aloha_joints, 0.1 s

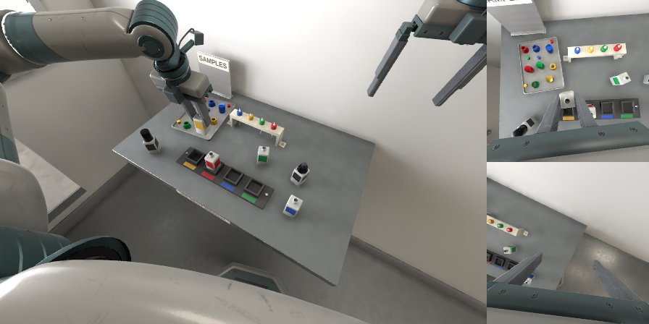R joints 120 42 -103 101 -67 93 -124, 583 -242 268, 0 0 -100, 0 -100 0, 128. L joints 98 56 -89 131 85 -87 64, 518 247 143, 24 -5 -97, -20 -98 0, 34. Torso joints 671. Base. Camera 126 18 536, 56 14 -81, 25 -97 0
[1.705, 0.976, -1.549, 2.285, 1.488, -1.512, 1.115, 0.26, 2.090, 0.739, -1.803, 1.755, -1.178, 1.626, -2.158, 1.00, 0.671, 0.000, 0.000, 0.000]

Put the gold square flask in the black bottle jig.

[1.650, 1.082, -1.564, 2.414, 1.441, -1.479, 1.076, 0.00, 2.089, 0.738, -1.803, 1.754, -1.179, 1.626, -2.159, 1.00, 0.671, 0.000, 0.000, 0.000]
